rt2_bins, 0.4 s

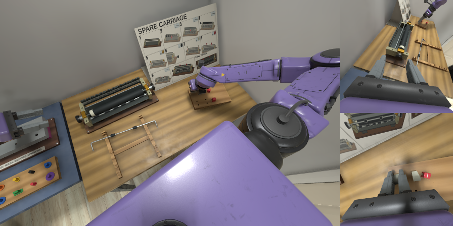R 409 -422 849, 36 -15 -92, -38 -92 0, 16. L 596 218 969, 5 -87 -50, -100 -5 0, 56. Base. Head -36 63. Camera 102 -37 1499, 37 -27 -89, -59 -81 0

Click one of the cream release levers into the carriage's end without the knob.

0 128 128 140 128 128 128 255 128 128 128 128 128 128 103 128 128 128 128 128
